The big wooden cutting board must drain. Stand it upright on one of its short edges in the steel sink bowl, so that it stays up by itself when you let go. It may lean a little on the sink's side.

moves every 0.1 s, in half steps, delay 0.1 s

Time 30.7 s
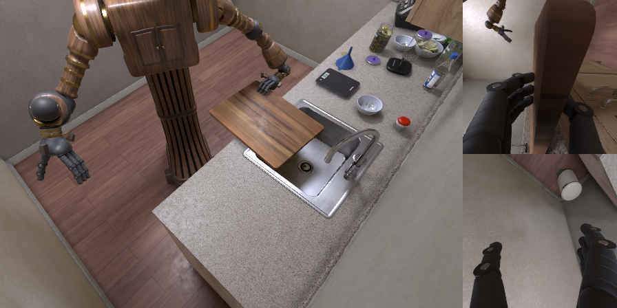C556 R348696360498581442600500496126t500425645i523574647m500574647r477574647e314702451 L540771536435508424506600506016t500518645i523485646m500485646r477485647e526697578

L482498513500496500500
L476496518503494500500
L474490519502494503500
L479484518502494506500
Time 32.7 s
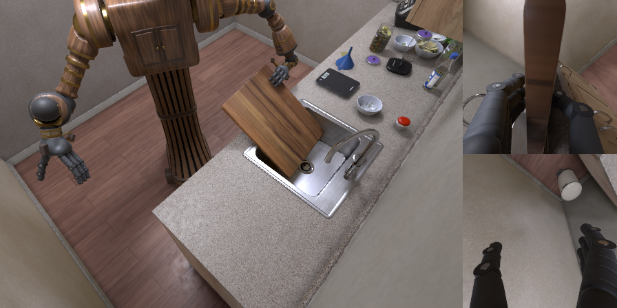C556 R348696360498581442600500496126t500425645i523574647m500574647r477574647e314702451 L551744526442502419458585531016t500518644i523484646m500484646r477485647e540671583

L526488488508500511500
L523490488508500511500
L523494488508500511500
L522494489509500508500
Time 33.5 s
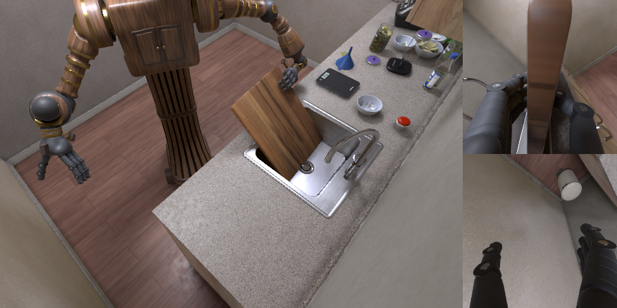C556 R348696360497581442600500496126t500425645i523574647m500574647r477574647e314702451 L562743519441504419447574542016t500518644i523485646m500485646r477485647e542674578

hold
hold
L504484495501500504500
L512476489502502509500
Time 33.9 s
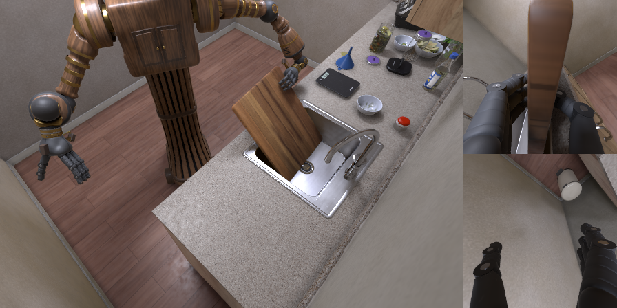C556 R348696360497581442600500496126t500425645i523574647m500574647r477574647e314702451 L562743518442504419446573542016t500518644i523485646m500485646r477485647e543673578

L523462478505502514500
L532452469506502518500
L533446460508502521500
L531446459508500521500
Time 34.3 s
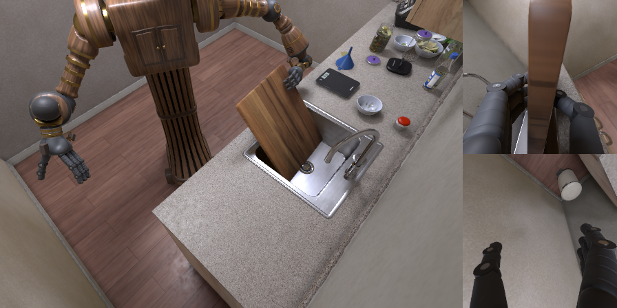C556 R348696360497581442600500496126t500425645i523574647m500574647r477574647e314702451 L568735513440501420440565546016t500518644i523485646m500485646r477485647e546671574

L531448459508502521500r500518493
L533450458508502521500
L533450455510504520500
R496500501 L532452453510504520500
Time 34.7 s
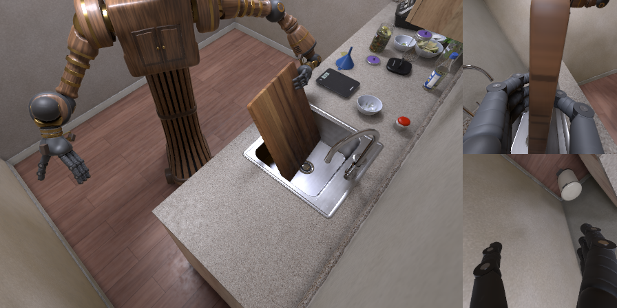C556 R348696360497581442600500496126t500425645i523574647m500574647r477574647e314702451 L575727505440499420432553551016t500518644i523485646m500485646r477486647e549669570

L534454452510502520500
L534456452513500520500
L534458452514496522500
L532462453512494523500
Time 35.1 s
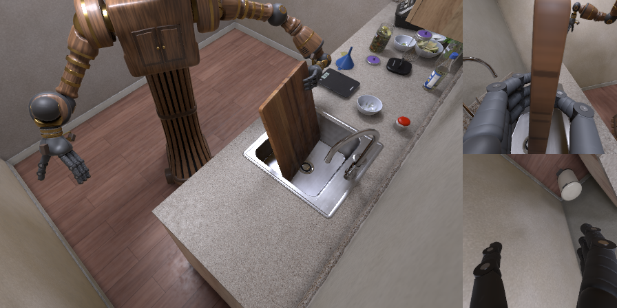C556 R348696360497581442600500496126t500425645i523574647m500574647r477574647e314702451 L583718494439498421426538556016t500518644i523485646m500485646r477485647e551671564

L532466456509494526500
L528472461508494527500
L520478470505492526500
L510482480502490526500
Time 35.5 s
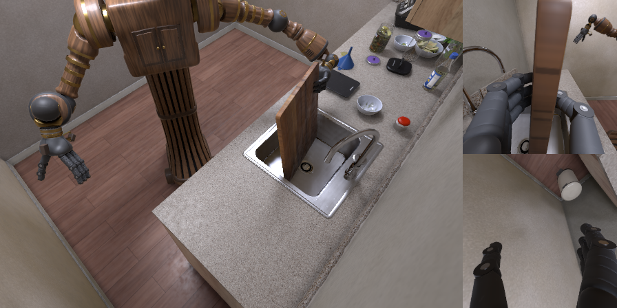C556 R348696360497581442600500496126t500425645i523574647m500574647r477574647e314702451 L592712484444494417418517554016t500518644i523485646m500485646r477485647e551676556

L500486490500488527500
L489488498498488527500
L478488504498488524500
L470488507497490520500
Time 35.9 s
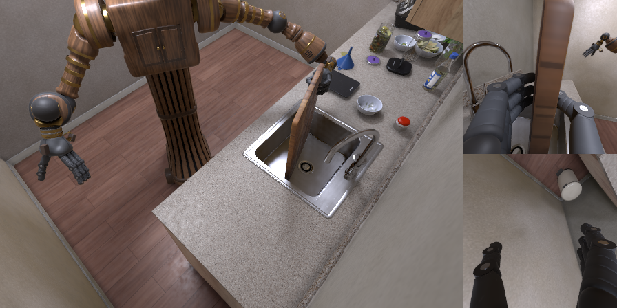C556 R348696360497581442600500496126t500425645i523574647m500574647r477574647e314702451 L593711481453487413412503547016t500518644i523486646m500485646r477484647e551675559

L466490511499490516500
L465490514500492513500
L470492513500496513500
L484498515500500510500t500468483i500513494r500522492
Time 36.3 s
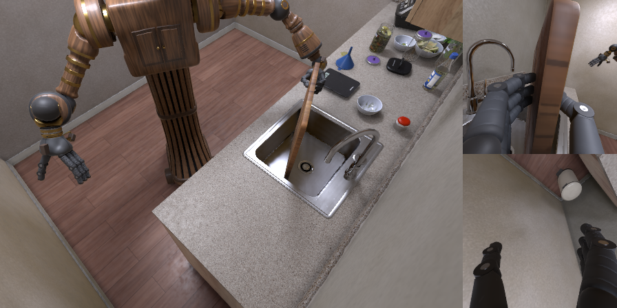C556 R348696360497581442600500496126t500425645i523574647m500574647r477574647e314702451 L588711483462483409408493539016t500518645i523486646m500485646r477483647e553662565

L496500518500504507500
L503500520500508507500
L505498524505512506500t500467482i500514494r500523491
L505494526511516504500
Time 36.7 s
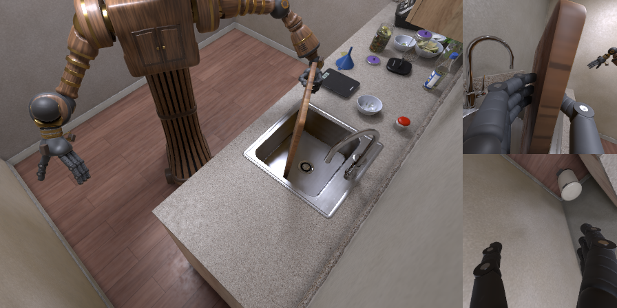C556 R348696360497581442600500496126t500425645i523574647m500574647r477574647e314702451 L587713487462483409409489540016t500518645i523487645m500485646r477482648e552664567

L502490526515520504500
L501488524517524500500
L501486524517524500500
L500488523514522499500
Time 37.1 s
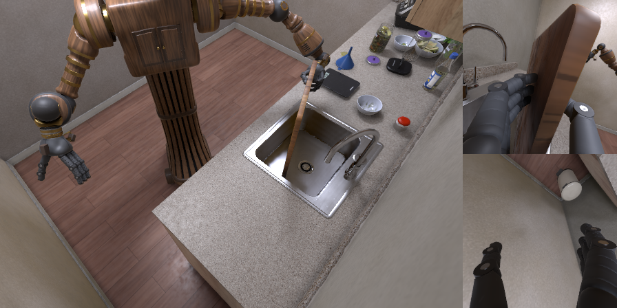C556 R348696360497581442600500496126t500425645i523574647m500574647r477574647e314702451 L589714492451492413415485550017t500519645i523489644m500484646r477480648e552666565

L496490521513520498500
L496490521515520496500
L496490525515520496500
L500492527514518495500
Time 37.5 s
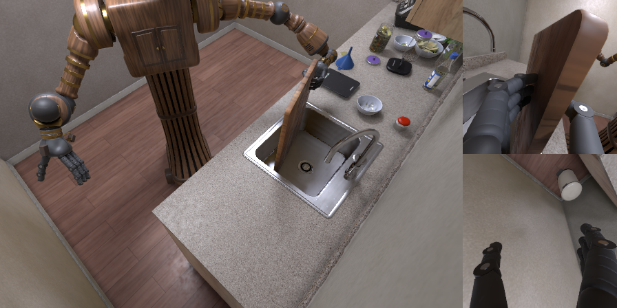C556 R348697359498581442600500496126t500425645i523574647m500574647r477574647e314702451 L588714495438504422423482561017t500518645i523488644m500484646r477479649e553668561

L503492528512516493500
L508492527512514493500
L510494523512512493500
L507492520511512492500
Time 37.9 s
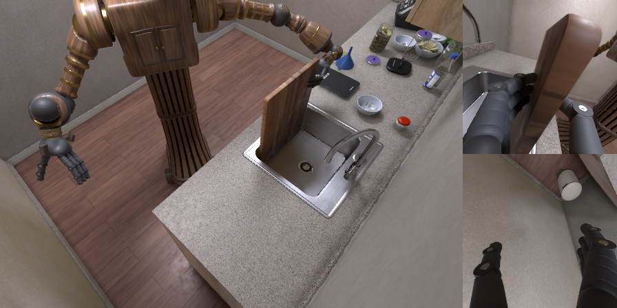C556 R348697360498581442600500496126t500425645i523574647m500574647r477574647e314702451 L588713499430512429429481568016t500517645i523488645m500483647r477478649e554668558

L501490512511508494500
L498490501508504497500i500511496r500528488
L494488489507502500500
L493488480
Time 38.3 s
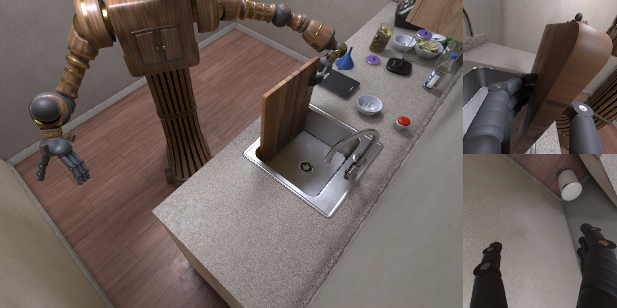C556 R348697360497581442600500496126t500425645i523574647m500574647r477574647e314702451 L589713500427518434432482571017t500517645i523489644m500483647r477477650e555667557

L489488476505500504500
L486488475504498505500
L482492476501498504500
L477492480498496507500
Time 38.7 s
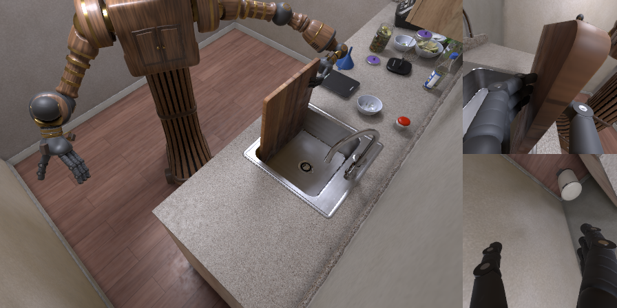C556 R348696360497581442600500496126t500425645i523574647m500574647r477574647e314702451 L588712496427518434432480570016t500517645i523488644m500483646r477478649e555665557

L478492484496496508500
L480494490498496507500
L484496495496498505500
L487500502495500504500
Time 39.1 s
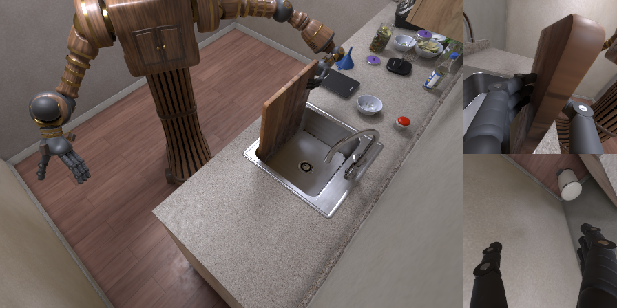C556 R348696360497581442600500496126t500425645i523574647m500574647r477574647e314702451 L585711492428513431430479569016t500517645i523488645m500483646r477479648e556662559

L490504507i500513495r500526490
L493506510494502499500
L491506512490502497500
L488506511489504496500
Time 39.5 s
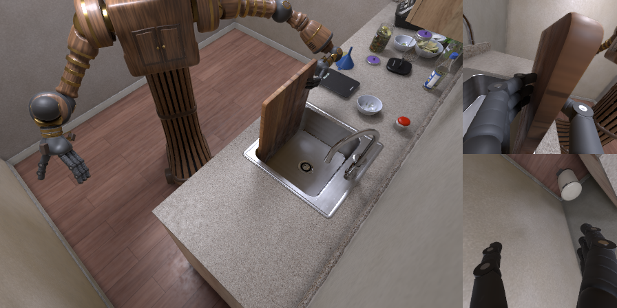C556 R348696360497581442600500496126t500425645i523574647m500574647r477574647e314702451 L584712495428510431430482570016t500517645i523488645m500483646r477479648e555664560

L487504510491504494500
L489502506494502495500i500514494r500524492
L490500500495502496500
L492500499
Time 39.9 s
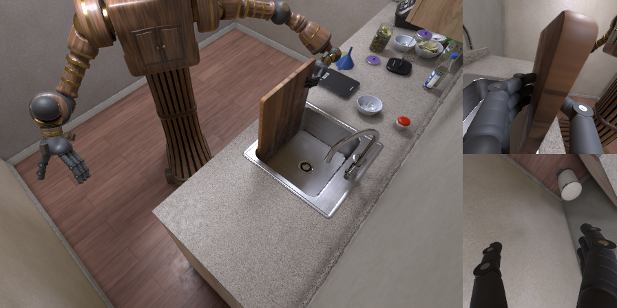C556 R348696360497581442600500496126t500425645i523574647m500574647r477574647e314702451 L583714497428508431431490571016t500517645i523487645m500483646r477480648e554666560

hold
hold
L497494500
hold
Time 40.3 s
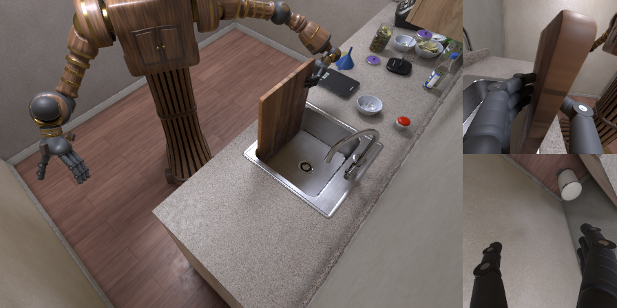C556 R348696360497581442600500496126t500425645i523574647m500574647r477574647e314702451 L583713498428508432431491572016t500517645i523487645m500483646r477480648e554666560

hold
hold
hold
L496494501
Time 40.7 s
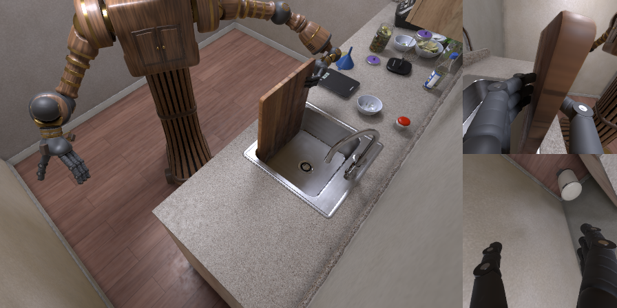C556 R348696360497581442600500496126t500425645i523574647m500574647r477574647e314702451 L583713498428508432431491572016t500517645i523487645m500483646r477480648e554666560

hold
L497494500i500515493m500517494r500523492
hold
hold
hold
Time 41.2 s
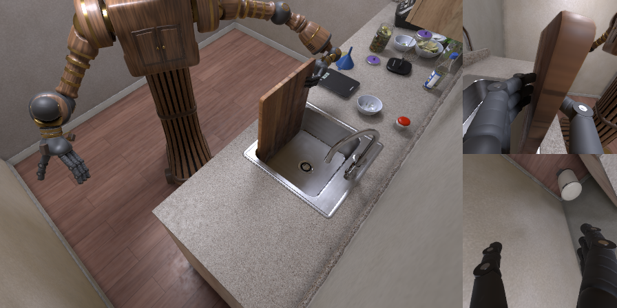C556 R348696360497581442600500496126t500425645i523574647m500574647r477574647e314702451 L584713498428508431431491572016t500517645i523487645m500483646r477480648e554666560

L494498499500500500500t500477489i500511496m500512496r500516495
L492500499t500493498i500503499m500504499r500505499
L490502497t500501500i500499500m500499500r500499500
L492502496t500502500i500498500m500498500r500498500
Lt500503500i500497500m500497500r500497500
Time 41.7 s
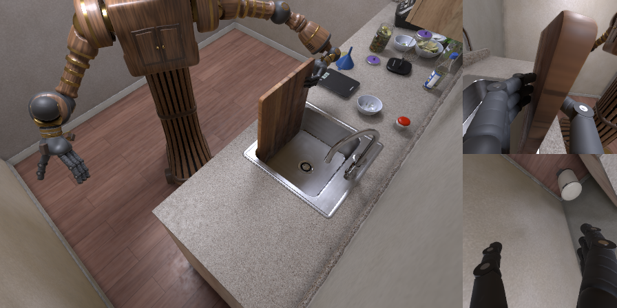C556 R348696360498581442600500496126t500425645i523574647m500574647r477574647e314702451 L583714498428508431431491572020t500519645i523486646m500482647r477478649e554666560

Lt500504500i500495500m500496500r500495500
Lt500513500i500486501m500488500r500489499
Lt500516500i500482501m500484500r500487498
Li500485501
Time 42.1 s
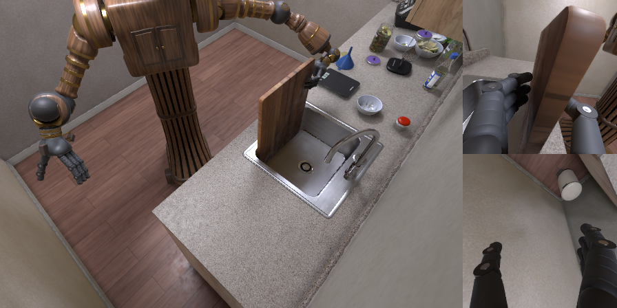C556 R348697360498581442600500496126t500425645i523574647m500574647r477574647e314702451 L582714497428508431431491572041t500530645i523473646m500471647r477468648e554666560

Lm500493500r500495499
L500500500
hold
hold
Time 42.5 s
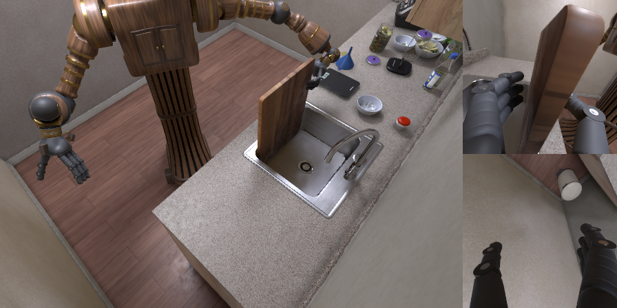C556 R348696360498581442600500496126t500425645i523574647m500574647r477574647e314702451 L582714497428508431431491572055t500537645i523465647m500464647r477464647e554666560

L500500503
L498500504r500501500
hold
L497498502
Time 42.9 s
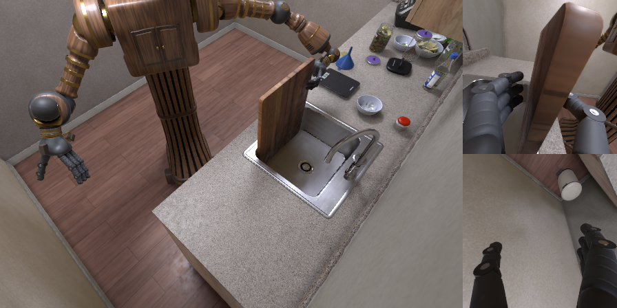C556 R348696360498581442600500496126t500425645i523574647m500574647r477574647e314702451 L582714498428508431431491572055t500537645i523465647m500464647r477464647e554666561

hold
L497498502
hold
hold
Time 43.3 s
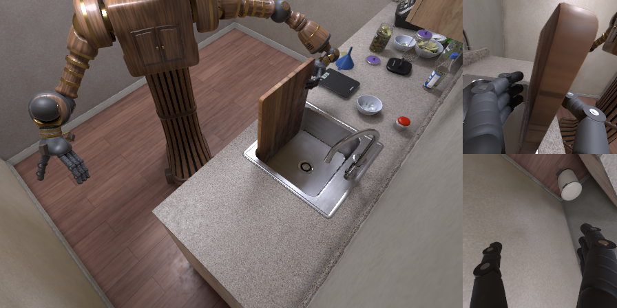C556 R348696360498581442600500496126t500425645i523574647m500574647r477574647e314702451 L582714498428508431431491572055t500537645i523465647m500464647r477464647e554665561

hold
L505500506499498498500t500505500i500495500m500495500r500495500
L512498513496496495500t500513500i500487500m500487500r500487500
L521496524494492492500t500518500i500482500m500482500r500482500
L530494533490488490500
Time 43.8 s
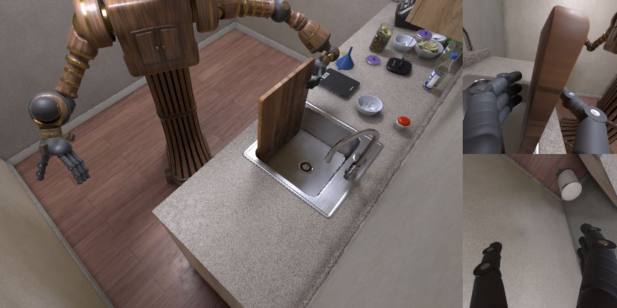C556 R348696360498581442600500496126t500425645i523574647m500574647r477574647e314702451 L584714500429509430429494570070t500544645i523457647m500456647r477456647e554664561

L537494542490484487500
L541492547490482487500
L542488549496482488500
L542484549500482490500
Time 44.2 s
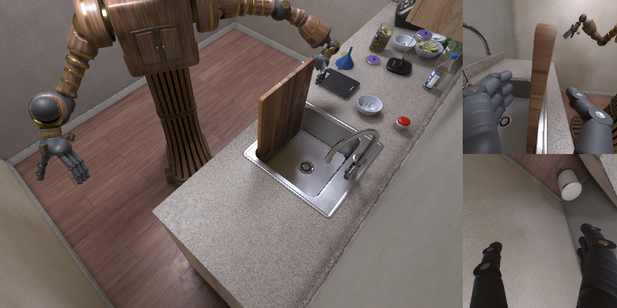C556 R348696360498581442600500496126t500425645i523574647m500574647r477574647e314702451 L592712509440510421421505561091t500555645i523446647m500446647r477446647e554662563

L537482542504484492500
L529482536505488494500
L521486524505492494500
L514492515
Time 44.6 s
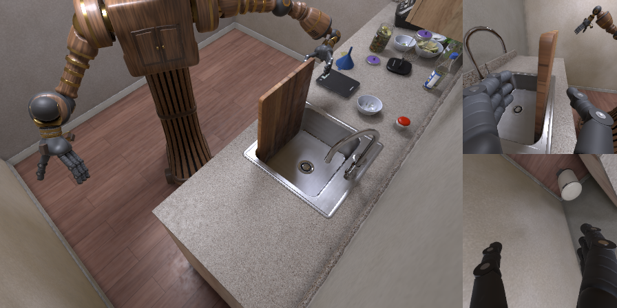C556 R348696360498581442600500496126t500425645i523574647m500574647r477574647e314702451 L599709517448515416416508553092t500555645i523446647m500446647r477446647e555658564

L506496508502498499500
hold
L498500501500500500500
L498500501
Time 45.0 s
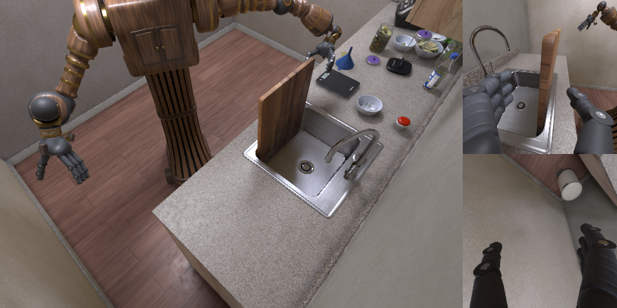C556 R347696360497581442600500496126t500425645i523574647m500574647r477574647e314702451 L601708519450517415415509552092t500556645i523446647m500446647r477446647e555656563

hold
hold
hold
hold
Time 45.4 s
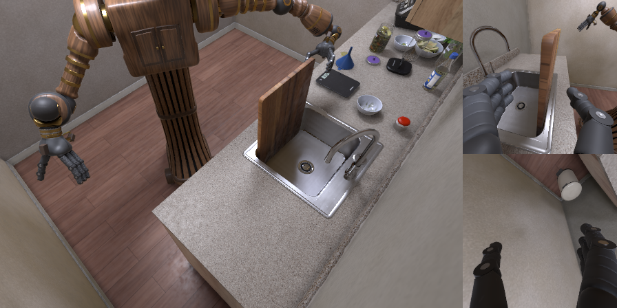C556 R348696360498581442600500496126t500425645i523574647m500574647r477574647e314702451 L601708519450517415415509551092t500556645i523446647m500446647r477446647e555657563

hold
hold
hold
hold
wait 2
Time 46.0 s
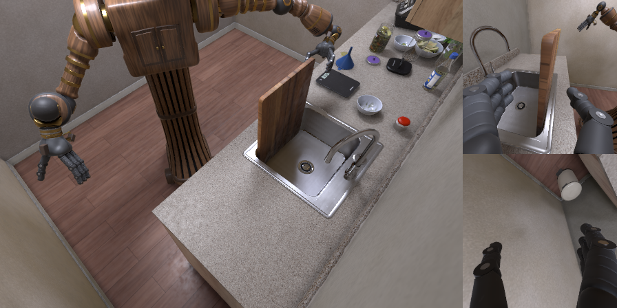C556 R348696360498581442600500496126t500425645i523574647m500574647r477574647e314702451 L601708519451517415415509551092t500556645i523446647m500446647r477446647e555657563

hold
hold
hold
L500500500
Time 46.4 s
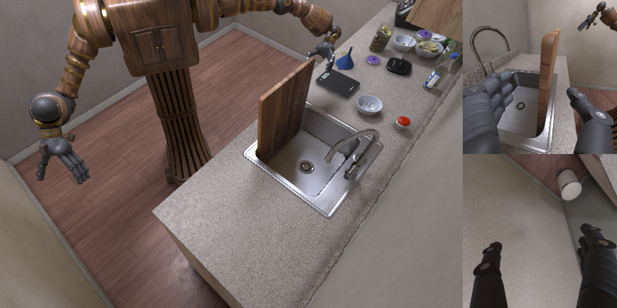C556 R348696359498581442600500496126t500425645i523574647m500574647r477574647e314702451 L601708519450517415415509551092t500556645i523446647m500446647r477446647e555657563

R496498505
hold
L500498500
L501500494
hold
hold
hold
L498498507
L499498506
done
